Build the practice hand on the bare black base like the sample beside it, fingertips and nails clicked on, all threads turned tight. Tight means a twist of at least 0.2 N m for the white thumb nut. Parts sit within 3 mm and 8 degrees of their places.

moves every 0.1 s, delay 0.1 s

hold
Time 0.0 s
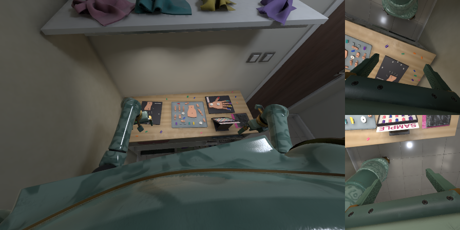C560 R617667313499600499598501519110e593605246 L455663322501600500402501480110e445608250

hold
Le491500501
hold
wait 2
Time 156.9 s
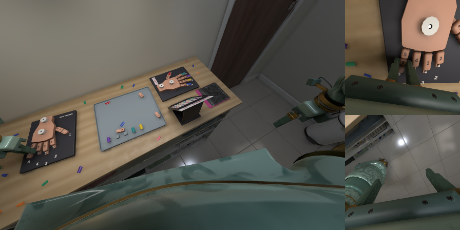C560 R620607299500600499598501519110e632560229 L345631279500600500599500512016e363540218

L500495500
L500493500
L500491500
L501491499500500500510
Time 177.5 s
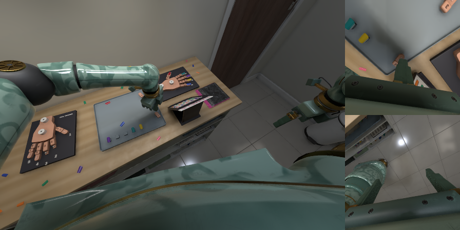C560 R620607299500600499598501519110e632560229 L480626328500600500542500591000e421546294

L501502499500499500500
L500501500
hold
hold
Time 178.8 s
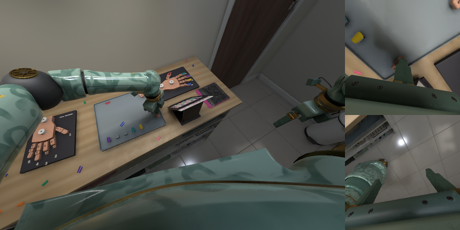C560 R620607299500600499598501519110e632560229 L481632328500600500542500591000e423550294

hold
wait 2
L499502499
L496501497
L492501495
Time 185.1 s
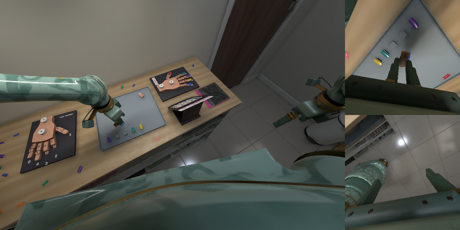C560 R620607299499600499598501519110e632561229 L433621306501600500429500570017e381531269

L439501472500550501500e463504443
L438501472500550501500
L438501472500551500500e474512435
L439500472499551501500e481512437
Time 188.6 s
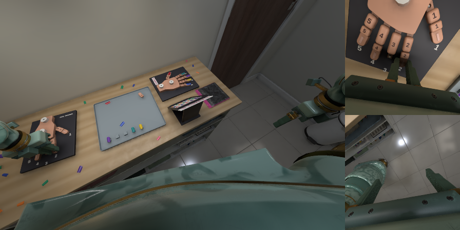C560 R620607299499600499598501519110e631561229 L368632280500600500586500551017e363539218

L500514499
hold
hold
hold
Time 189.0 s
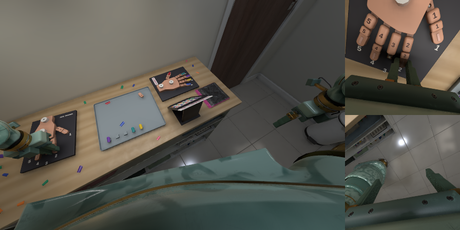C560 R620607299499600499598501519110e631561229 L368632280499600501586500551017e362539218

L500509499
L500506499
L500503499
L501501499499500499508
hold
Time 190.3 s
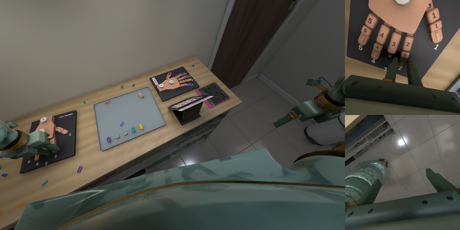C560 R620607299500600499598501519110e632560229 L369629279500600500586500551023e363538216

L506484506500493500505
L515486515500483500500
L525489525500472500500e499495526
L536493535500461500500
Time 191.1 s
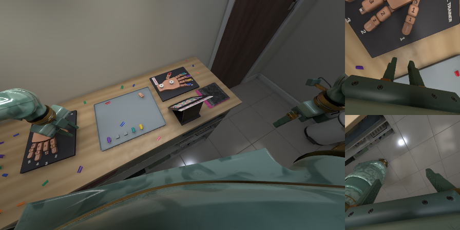C560 R620607299500600499598501519110e632561229 L392623301500600500516500599028e365536238

L547499545501446500500
L547499545501447500500
L547499546501447500500
L547500546500447500500e542496551
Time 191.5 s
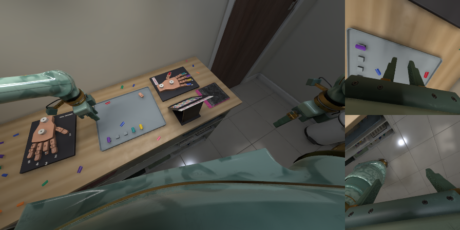C560 R620607299500600499598500519110e632560229 L412622320500600500442500581028e376533263

L547500546500447500500e547497548
L547499546501446500500e550498542
L546499545501447500500e554502538
L546500545501447500500e558507533
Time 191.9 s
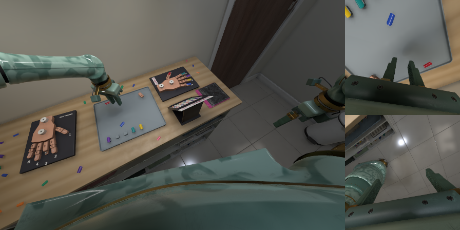C560 R620607299500600499598500519110e632560229 L435622342500600499400500507028e402533287

L544502544501449500500e558519527
L538509538501456500500
L530516530501465500500
L518515519501477500500
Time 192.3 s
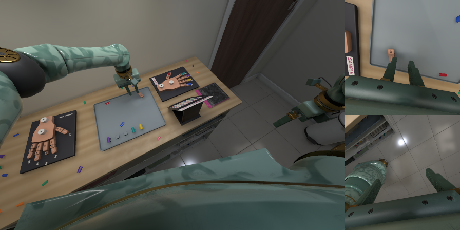C561 R620607299500600499598501519110e632560228 L450625356500600499414500450028e421539295

L508510509501488500500e519520501
L501505503
L499503500
L499501500
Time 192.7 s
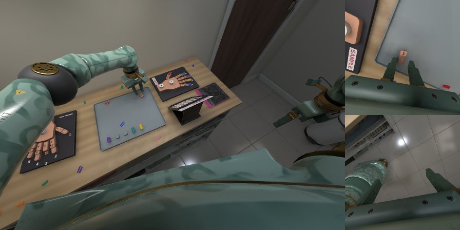C560 R620607299500600499598501519110e632560229 L454628360501600500423500436028e432548296

hold
hold
L500502500
L501505501
L501508501500500501500
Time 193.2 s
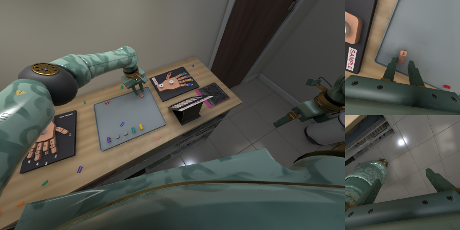C560 R620607299500600499598501519110e632560229 L454629360501600500423501437028e433549296

L501509500
L500508499500500500500
L500507499
L499506500
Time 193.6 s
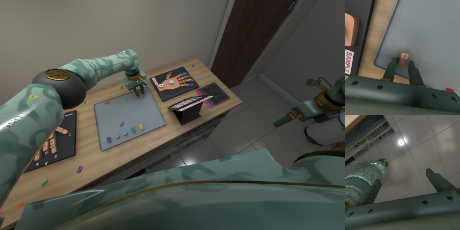C560 R620607299500600499598501519110e632560229 L455633361500600500423500437028e435552296

L500503500500500500472
L500501500
hold
hold
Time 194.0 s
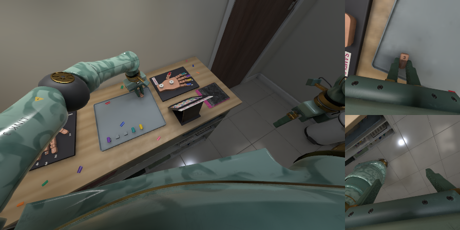C560 R620607299500600499598501519110e632560229 L455634361500600500423500437017e437553295

L500498500
L500488500
L500478499
L497477497500502500500
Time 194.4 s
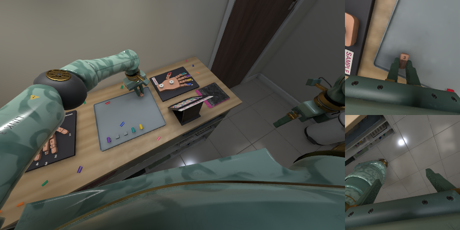C561 R620607299500600499598501519110e632560228 L455630361500600500423500436017e434549296

L494481494500506500500
L486483486500515500500
L476484476499526500500e453475490
L466489466499537499500e444478483
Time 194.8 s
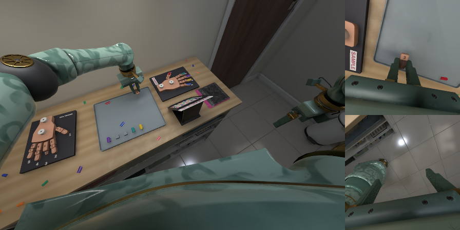C561 R620607299499600499598501519110e632560228 L449622355500600501411500455017e419540294

L459496458499544499500e440487476
L455499455499548500500e440492468
L454500454499550500500
L454500454499550500500
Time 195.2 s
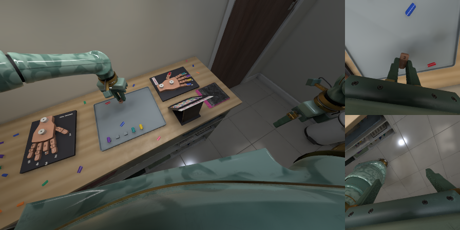C560 R620607299499600499598501519110e632561229 L433621340500600501401500512017e400536286

L454500453499550500500
L454500453499550500500
L453501454499551500500
L453501454499551501500
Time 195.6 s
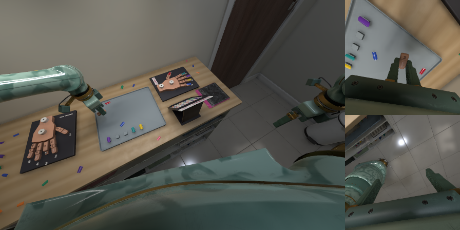C560 R620607299499600499598501519110e632561229 L411621318501600500442500581017e375538261

L453500454500550501500e473500445
L454500454500549500500
L455500454499550500500
L455500454499550500500
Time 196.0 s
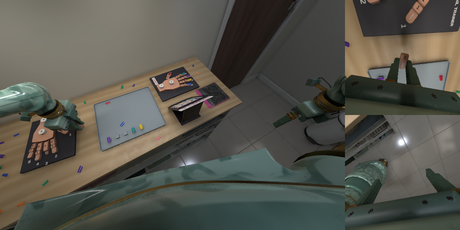C560 R620607299499600499598501519110e632561229 L394622302501600501502499600017e367538243

L454500455499550500500
L455500455500549501500
L457501456500548501500
L463507462500541500500
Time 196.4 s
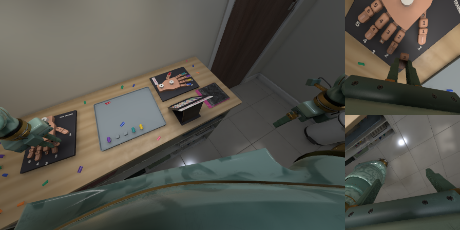C560 R620607299499600499598501519110e632561229 L372622281500600500574500568017e363538214

L471512471499533500500
L482511482499521500500
L491506491500511500500
L497503497
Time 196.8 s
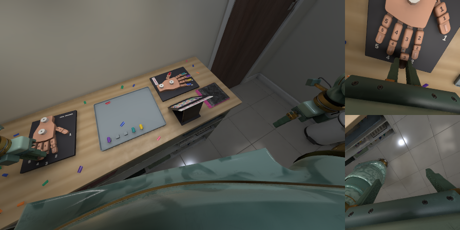C560 R620607299500600499598501519110e632561229 L363626272501600500592500539017e364537207

L499502499
hold
hold
L501500500
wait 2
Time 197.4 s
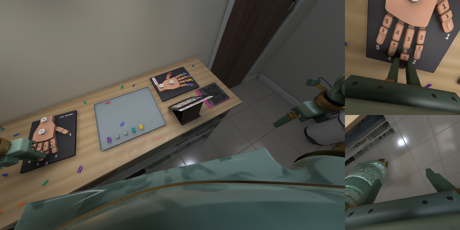C560 R620607299500600499598501519110e632561229 L363627272500600500592500539017e364537208

hold
L499501502500501500500
L499503504
L499506503
L499508500
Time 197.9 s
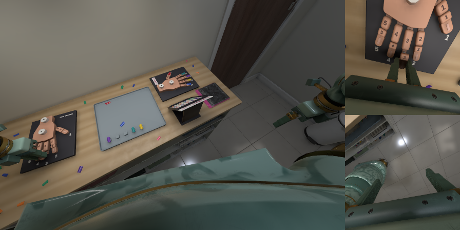C560 R620607299500600499598501519110e632561229 L363628273501600500593500538017e364538209

L500507499
L500505500
L500504501
L500503501
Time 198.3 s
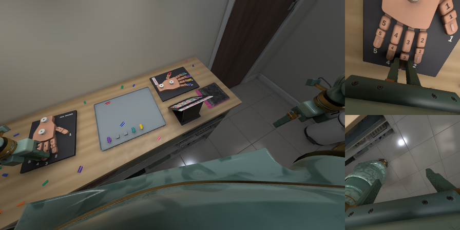C560 R620607299500600499598501519110e632561229 L362631273500600500593500538017e364538210

L500503500
L500503500
L500503500
hold
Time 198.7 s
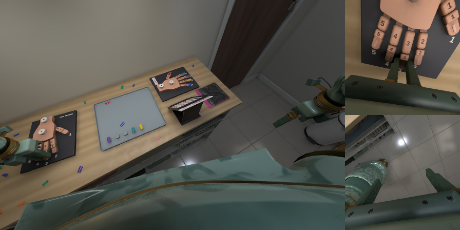C560 R620607299500600499598501519110e632561229 L363632273500600500593500538017e363538211

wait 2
L499499500
hold
L500500500
L500503500
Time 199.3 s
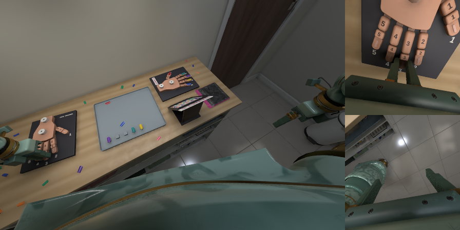C560 R620607299500600499598501519110e632561229 L362632273500600500592500538017e363538211

L500506500
L500508500
L500511500499500500500
L500513500
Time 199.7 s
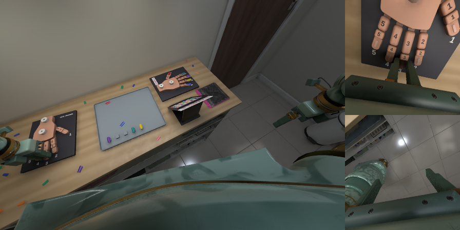C560 R620607299499600499598501519110e631561229 L362632274500600501592500538017e363539212

L500514499
hold
hold
L500510500500500500509
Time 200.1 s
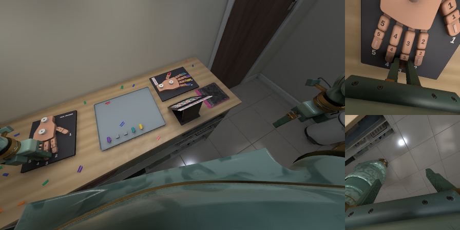C560 R620607299499600499598501519110e631561229 L362633274500600500592500538017e363539213

L500506500
L500502500500500499509
L500498500
L500497500
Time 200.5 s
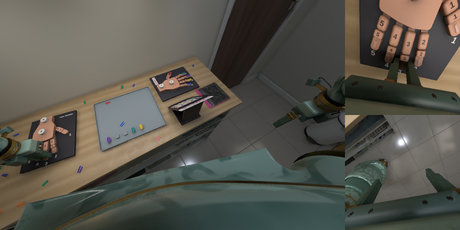C560 R620607299500600499598501519110e632561229 L363633273500600500592500538018e363539212

hold
L500496500
L500494500
L500489500
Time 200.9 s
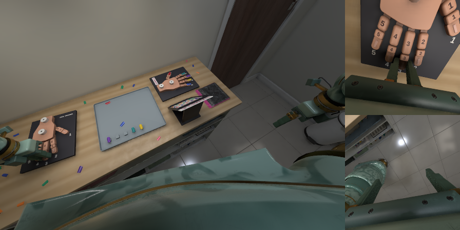C560 R620607299500600499598501519110e632561229 L363632273500600500592500538018e364538211

L500486500500500500510
L500488500500500500503
L500493500500500500497
hold
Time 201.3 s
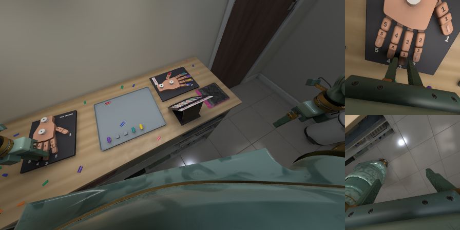C560 R620607299500600499598501519110e632561229 L362627273500600500592500538021e364538209

hold
L500500499500500500497
L500500499500500500496
hold
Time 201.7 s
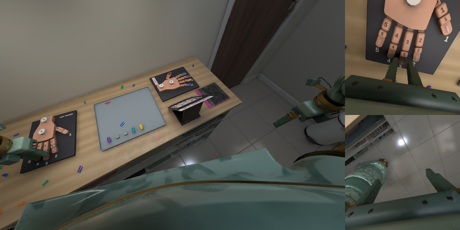C560 R620607299500600499598501519110e632561229 L362627273500600500592500538022e364538209

L500500500
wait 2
L500496500
L501492500
L504491501500498500500
